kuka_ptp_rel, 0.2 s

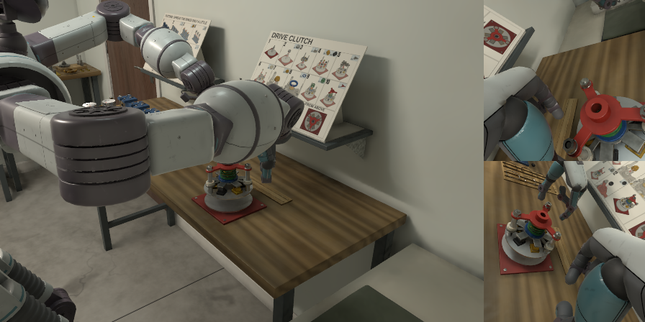R joints 26 98 -9 113 118 -52 -39, 560 -453 208, 0 -1 -100, 62 79 -1, 15, tips 24 33 133, 26 84 135, 9 55 92. L joints 126 20 -111 106 75 -40 42, 642 -177 166, -1 0 -100, -57 82 1, 46, tips 23 -12 153, 21 -103 154, 9 -54 93. Torso joints 493. Base. Camera -63 -1185 702, 54 73 -42, 80 -60 0

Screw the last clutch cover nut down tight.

R: GRIP(15.7)
L: PTP_REL {A1 -0.17, A2 -0.48, A3 0.15, A4 -0.64, A5 0.25, A6 -0.05, A7 -0.25}
L: GRIP(46.2)
L: SET_thumb({thumb_x 1.0, thumb_y 0.5, thumb_z 0.8})
